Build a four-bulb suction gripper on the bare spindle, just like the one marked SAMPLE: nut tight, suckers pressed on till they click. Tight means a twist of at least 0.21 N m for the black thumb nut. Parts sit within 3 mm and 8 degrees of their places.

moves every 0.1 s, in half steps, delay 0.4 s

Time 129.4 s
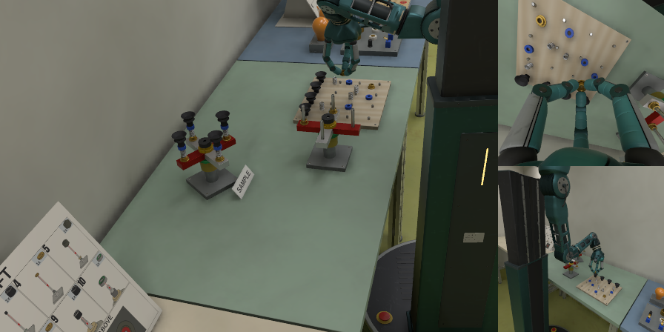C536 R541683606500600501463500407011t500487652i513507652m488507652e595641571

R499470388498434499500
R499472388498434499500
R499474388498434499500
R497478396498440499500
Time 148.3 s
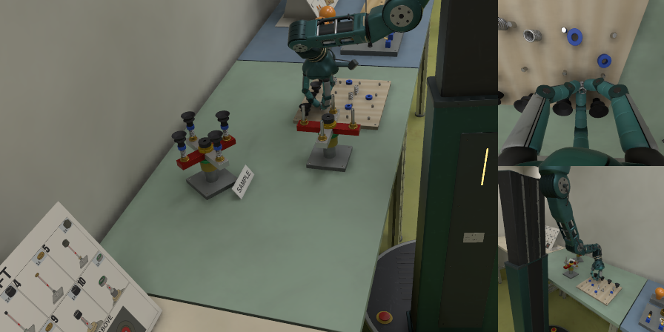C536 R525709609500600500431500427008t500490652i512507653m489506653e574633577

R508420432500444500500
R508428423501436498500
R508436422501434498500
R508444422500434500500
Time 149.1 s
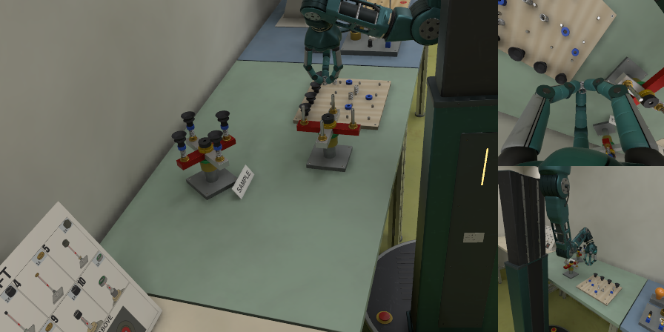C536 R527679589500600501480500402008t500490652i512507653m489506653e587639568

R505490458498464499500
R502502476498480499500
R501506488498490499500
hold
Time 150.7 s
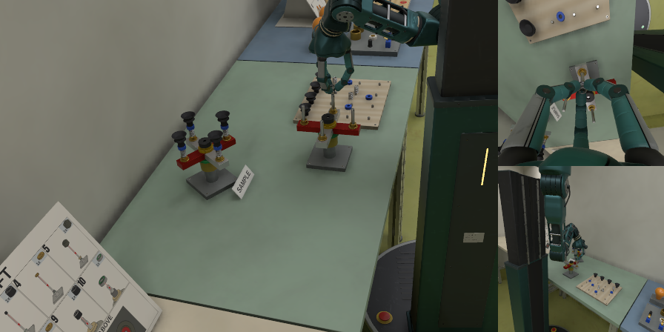C536 R529674567500600500545500411008t500490652i512507653m489506653e597641563

R502524501
R500524500
R500524500
R500524500
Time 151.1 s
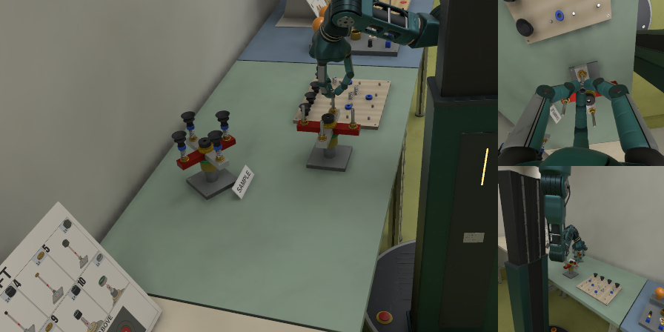C536 R529677567500600500545500411008t500490652i512507653m489506653e598641563

R500518500
R500510500
hold
hold
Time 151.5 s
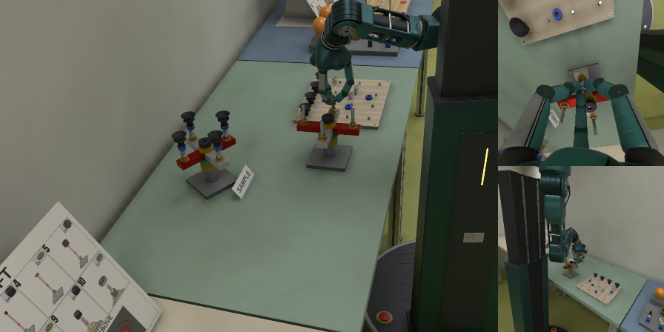C536 R529682567500600500545500411008t500490652i512507653m489506653e599642564

hold
R500500500500498500500t500504498i494497497m506497497
R500500500500494500500t500501500i499500500m501500500
R500498500500494500500t500499500i501500500m499500500
R500494500500496500500t500498500i501501500m499501500
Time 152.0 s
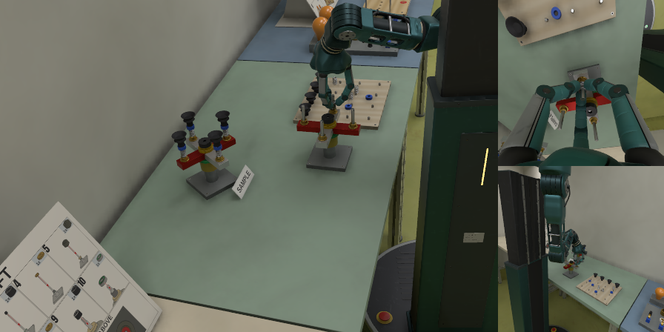C536 R529684567500600500545500411008t500490652i512507653m489506653e600642564

R500482500t500498499i502501499m498501499
R499464502t500497499i502501499m498501499
R500442506t500491500i507504500m493504500
R504428516500504500500t500490500m493504500
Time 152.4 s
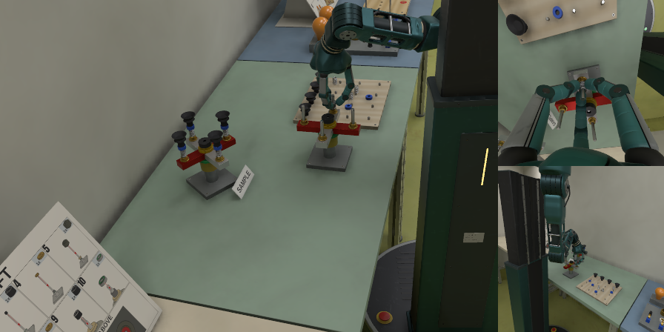C536 R529684567500600500548500412011t500488653i514508653m487507653e600642564

R515434545500514500500t500492500i504502500
R526456575500524500500
R533490594501528498500
R533520600501530498500
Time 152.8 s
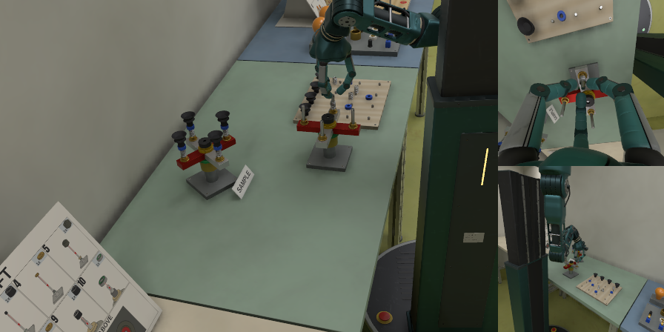C536 R529675568500600500548500412022t500482652i518510653m483510653e599642564

R532540597502530501500
R531552593502528501500
R528560588502528501500
R527568584502526499500
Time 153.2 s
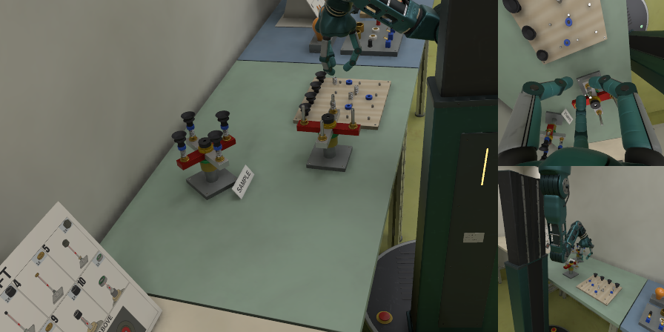C536 R535668583500600499532499405030t500476652i520512652m480512652e598642566

R525574579502524501500
R524578573502522501500
R520578559502520501500
R513574543502514501500
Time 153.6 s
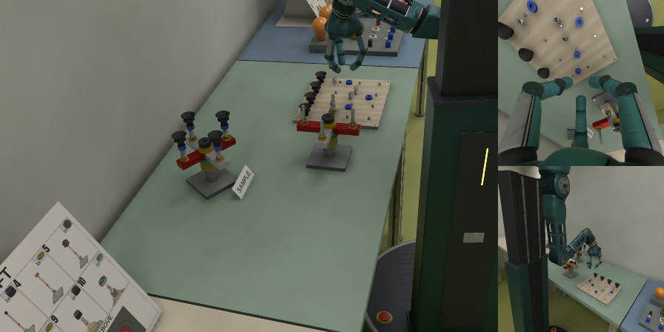C536 R542679603500600499512499401031t500476652i520512652m479512652e604642568

R506560522502508501500
R502544509
R499524502
hold
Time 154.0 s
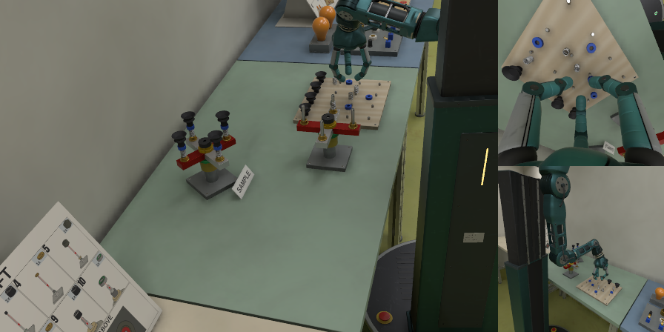C536 R547695617500600499496499400031t500476652i520512652m479512652e604642569

hold
hold
R501510498t500504500i496498500m504498500
R501522498
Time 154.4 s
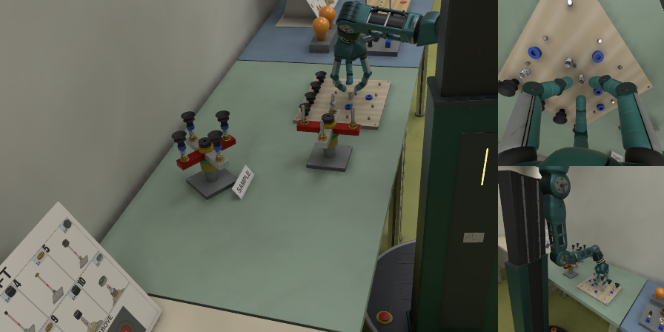C536 R547703619500600500494500400031t500476652i520512652m479512652e604642570

R502528499t500504500i496498500m504498500
R500526500t500504500i496497500m504497500
R500520500t500504500i496497500m504497500
R499514502t500504500i496497500m504497500
Rt500504500i495497500m505497500
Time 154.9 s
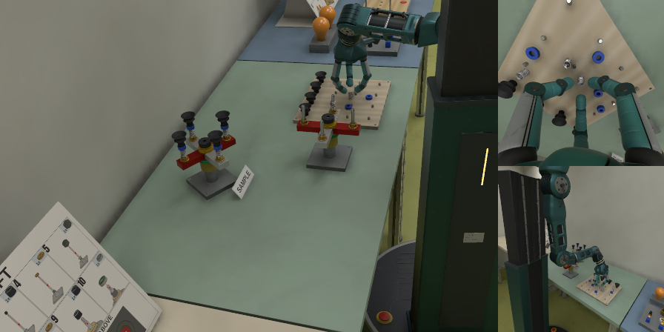C536 R548705619500600500494500400025t500479652i518510653m482510653e604642570

Rt500504500i495497500m505497500
Rt500504501i497499500m502499500
Rt500502498i496498497m504498497
Rt500505496i492495494m508495494
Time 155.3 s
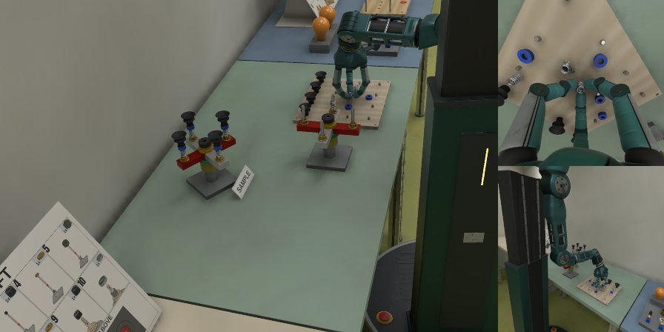C536 R547710619500600500495500400015t500484652i513508653m486508653e604642570

Rt500508495i488493493m512493493
Ri489494494m511494494
hold
hold
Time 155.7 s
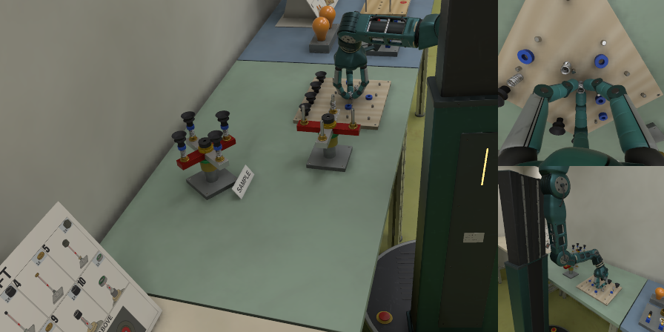C536 R547710619500600500494500400010t500486653i511507653m488507653e604642570

hold
R501484498
R501466496
R499448487500496500500
R496434474500490500500
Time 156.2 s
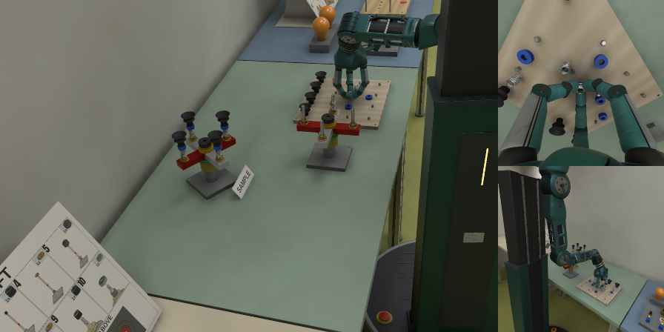C536 R548710619500600500494500400008t500487652i510506652m489506652e604642570

R496428453500482500500
R495430434500474500500
R492436421500470500500
R492442413499468498500
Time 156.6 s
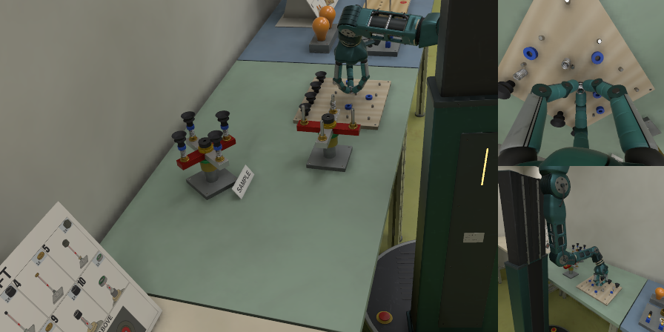C536 R547704618500600500496500400008t500487652i510506652m489506652e605642569

R493450409499466498500
R492456407498464499500
R490458404498462499500
R490462404498462499500
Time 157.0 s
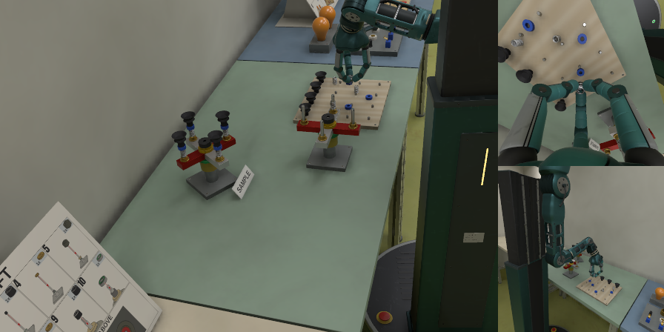C536 R546689605499600501512501401008t500487652i510506652m489506652e610642566

R491464402498462499500
R491466400498462499500
R489470400498462499500
R489474402496462499500
